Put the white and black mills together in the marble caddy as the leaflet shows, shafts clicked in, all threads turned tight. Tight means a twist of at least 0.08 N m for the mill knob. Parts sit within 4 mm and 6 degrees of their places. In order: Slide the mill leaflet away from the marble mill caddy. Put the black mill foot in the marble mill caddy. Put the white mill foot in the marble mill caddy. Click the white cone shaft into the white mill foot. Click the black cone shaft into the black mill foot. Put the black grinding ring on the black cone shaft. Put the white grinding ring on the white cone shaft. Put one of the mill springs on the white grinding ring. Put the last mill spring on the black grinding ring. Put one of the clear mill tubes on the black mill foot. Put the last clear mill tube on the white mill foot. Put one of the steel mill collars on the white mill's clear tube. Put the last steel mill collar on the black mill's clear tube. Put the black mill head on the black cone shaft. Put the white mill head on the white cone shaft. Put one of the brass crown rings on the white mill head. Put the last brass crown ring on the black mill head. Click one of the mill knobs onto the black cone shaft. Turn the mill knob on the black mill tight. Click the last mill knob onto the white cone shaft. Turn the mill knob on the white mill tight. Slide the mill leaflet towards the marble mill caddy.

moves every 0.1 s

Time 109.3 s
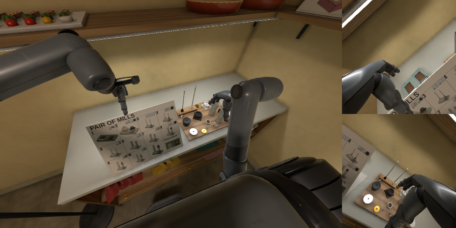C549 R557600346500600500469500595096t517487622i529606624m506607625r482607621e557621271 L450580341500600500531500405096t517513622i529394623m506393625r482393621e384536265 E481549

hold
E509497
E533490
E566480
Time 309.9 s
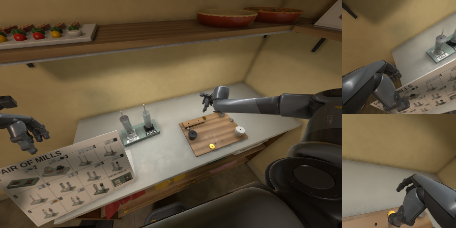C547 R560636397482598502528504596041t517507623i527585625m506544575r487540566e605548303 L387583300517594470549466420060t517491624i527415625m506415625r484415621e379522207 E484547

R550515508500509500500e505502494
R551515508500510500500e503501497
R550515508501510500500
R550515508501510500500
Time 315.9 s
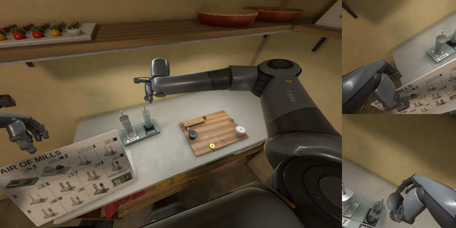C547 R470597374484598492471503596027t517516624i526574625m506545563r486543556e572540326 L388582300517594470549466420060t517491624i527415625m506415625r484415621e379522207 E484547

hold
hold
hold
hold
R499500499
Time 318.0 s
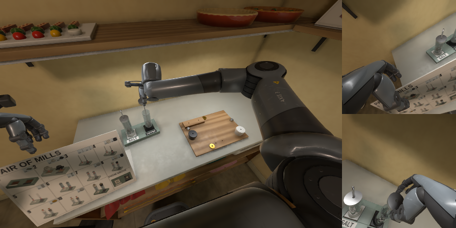C547 R462599371484598492471503596027t517516624i526574625m506545563r486543556e565542328 L387582300517594470549466420060t517491624i527415625m506415625r484415621e379522207 E484547

R500503499
R500503499
R500503500
R501504500
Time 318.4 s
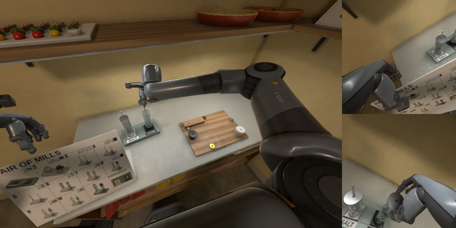C547 R462601371484598492471503596027t517516624i526574625m506545563r486543556e565543328 L387582300517594470549466420060t517491624i527415625m506415625r484415621e379522207 E484547

R500504500
R500505500
R500505500
R501505500e499499500
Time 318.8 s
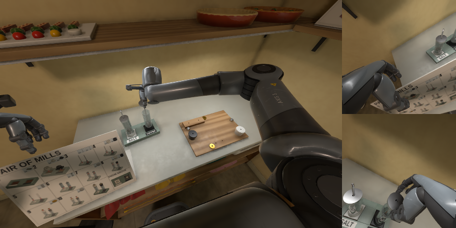C547 R462603371484598492471503596027t517516624i526574625m506545563r486543556e565544328 L387582300517594470549466420060t517491624i527415625m506415625r484415621e379522207 E484547

R501506500
R500505500
R500505499
R500505500t501511498
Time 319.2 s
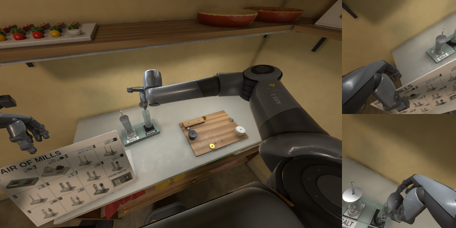C547 R462606371484598492471503596027t517516624i526574625m506545563r486543556e565545328 L387582300517594470549466420060t517491624i527415625m506415625r484415621e379522207 E484547

R500506500
R500506500
R500505499
R500505499
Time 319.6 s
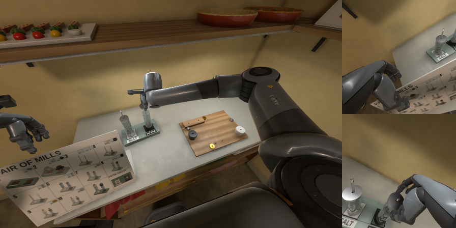C547 R462608371484598492471503596027t516516623i526574625m506545563r486543556e565547328 L388582300517594470549466420060t517491624i527415625m506415625r484415621e379522207 E484547

R500505500
R500505500
R500505500
R501505500
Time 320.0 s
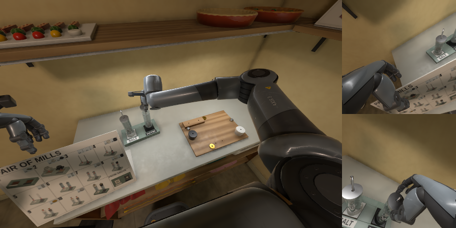C547 R462611371484598492471503596027t516516623i526574625m506545563r486543556e564548328 L387582300517594470549466420060t517491624i527415625m506415625r484415621e379522207 E484547

R501505500
R500505500
R500505500
R500505500
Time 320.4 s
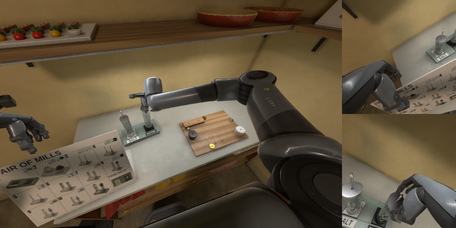C547 R462613371484598492471503596027t516516623i526574625m506545563r486543556e564549328 L387582300517594470549466420060t517491624i527415625m506415625r484415621e379522207 E484547

R500505500
R500506500
R501506500
R501505500
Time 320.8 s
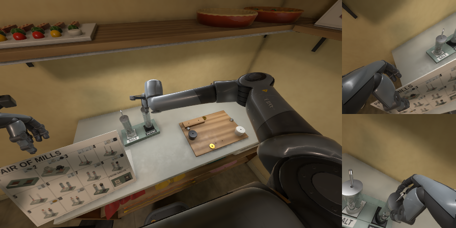C547 R462616371484598492471503596027t516516623i526574625m506545563r486543556e564551328 L387582300517594470549466420060t517491624i527415625m506415625r484415621e379522207 E484547

R500505500
R500505500
R500505500
R500504500
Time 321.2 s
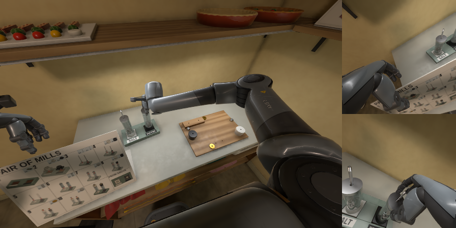C547 R462618371484598492471503596027t516516623i526574625m506545563r486543556e564552328 L387582300517594470549466420060t517491624i527415625m506415625r484415621e379522207 E484547

R500503500
R500502500
R500503499e498496501
R500503500e497499501
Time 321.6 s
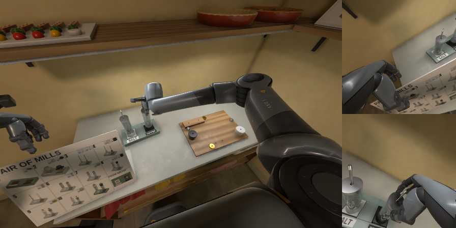C547 R462618372484598492471503596027t516516623i526574625m506545563r486543556e563552328 L387582300517594470549466420060t517491624i527415625m506415625r484415621e379521207 E484547

R500499500e500501500
Re500502500
hold
R500500500
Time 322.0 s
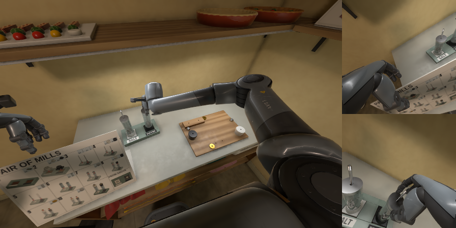C547 R462619371484598492471503596027t516516623i526574625m506545563r486543556e564552328 L387582300517594470549466420060t517491624i527415625m506415625r484415621e379522207 E484547

hold
hold
hold
R500498500
R500495500
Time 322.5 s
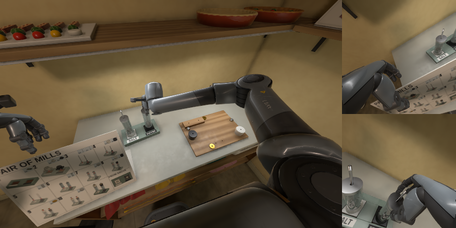C547 R462618371484598492471503596027t516516623i526574625m506545563r486543556e564552328 L387582300517594470549466420060t517491624i527415625m506415625r484415621e379522207 E484547

R501496500
R501499501
R501501501
R501502500
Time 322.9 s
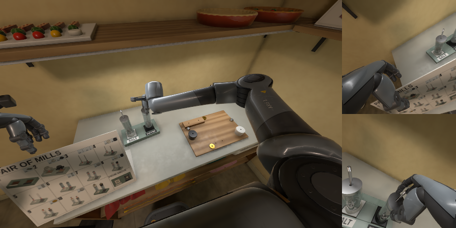C547 R462618372484598492471503596027t516516623i526574625m506545563r486543556e564552328 L387582300517594470549466420060t517491624i527415625m506415625r484415621e379522207 E484547

R500503500
R500502500
R500502500
R501503500
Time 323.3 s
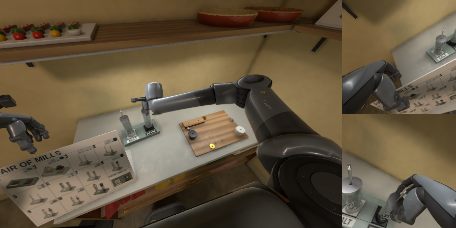C547 R462619372484598492471503596027t516516623i526574625m506545563r486543556e564553328 L388582300517594470549466420060t517491624i527415625m506415625r484415621e379522207 E484547

R501503500
R500503500
R500503499
R500503499t503511499
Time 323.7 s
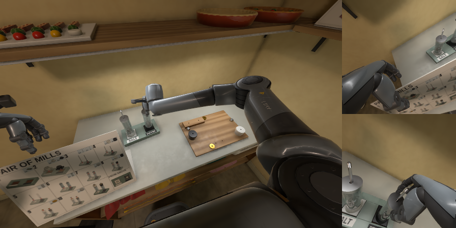C547 R462620371484598492471503596027t516516623i526574625m506545563r486543556e564554328 L387582300517594470549466420060t517491624i527415625m506415625r484415621e379522207 E484547

R500502499
R500500500
hold
hold
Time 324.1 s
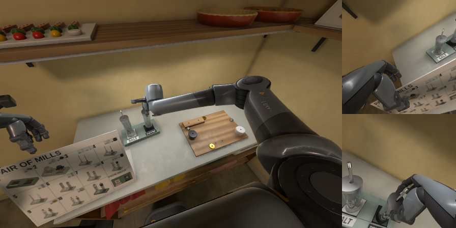C547 R462620371484598492471503596027t517516623i526574625m506545563r486543556e564554328 L387582300517594470549466420060t517491624i527415625m506415625r484415621e379522207 E484547

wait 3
R501499500t501508499i499493499
Rt500502500i500498500
R500499500t500499500i500501500
Rt500499500i500501500
Rt500498500i500502500
Rt500498500i500502500
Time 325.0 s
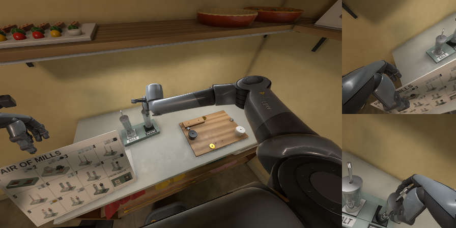C547 R462620371484598492471503596031t517514623i526576625m506545563r486543556e564553328 L387582300517594470549466420060t517491624i527415625m506415625r484415621e379522207 E484547

Rt500494500i500507500m500499502r500499502
Rt500495500i501507500m500499506r500499505
Rm500498507r500499506
R500500500500500499500t500499500m500499507r500499505
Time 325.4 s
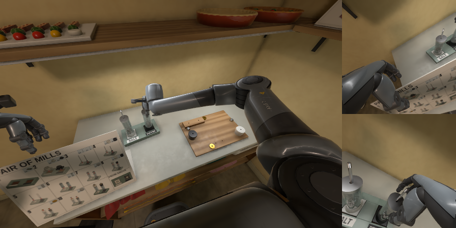C547 R462620371484598492471503596038t517508623i527583625m506543570r487542561e564553328 L387582300517594470549466420060t517491624i527415625m506415625r484415621e379522207 E484547

R501499500m500500506r500499505
R503495502r500499504
R507490503r500499503
R514488504
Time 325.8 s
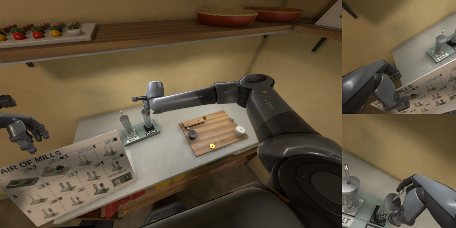C547 R464617372485599492471503596039t517508623i527584625m506543574r487540566e565552328 L388582300517594470549466420060t517491624i527415625m506415625r484415621e379522207 E484547

R521490503500498500500t500498500i500503500
R529500500500495500500t500495500i501506500
R536512495500492500500
R541519491501489499500e535497486
